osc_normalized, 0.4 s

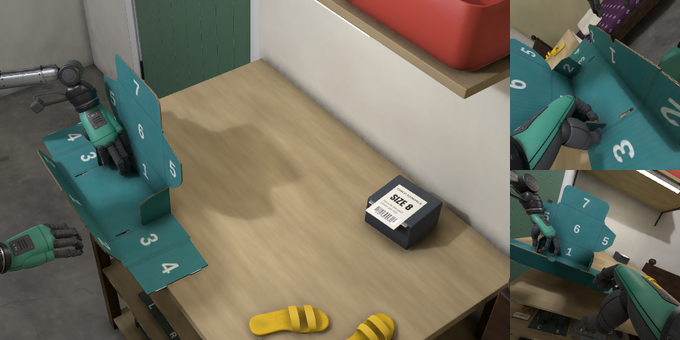R 351 -128 863, 46 25 -85, 89 -15 44, 63, tips 15 8 124, 21 86 125, 4 86 125, -12 87 121, -27 89 109. L 566 109 823, 12 13 -98, -4 99 12, 23, tips 16 -41 123, 20 -53 122, 2 -104 126, -12 -107 122, -29 -105 102. Base. Camera 142 -1145 1978, 41 60 -68, 83 -56 0

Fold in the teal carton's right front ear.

[0.012, -0.155, -0.161, 0.173, 0.072, 0.070, -0.31, 0.000, 0.000, 0.000, 0.000, 0.000, 0.000, 0.000, 0.000, 0.000, 0.000, 0.000, 0.000, 0.000, 0.000, 0.000, 0.000, 0.000, 0.000, 0.000, 0.000, 0.000, 0.85, 0.000, 0.000, 0.000, 0.000, 0.000, 0.000, 0.000, 0.000, 0.000, 0.000, 0.000, 0.000, 0.000, 0.000, 0.000, 0.000, 0.000, 0.000]
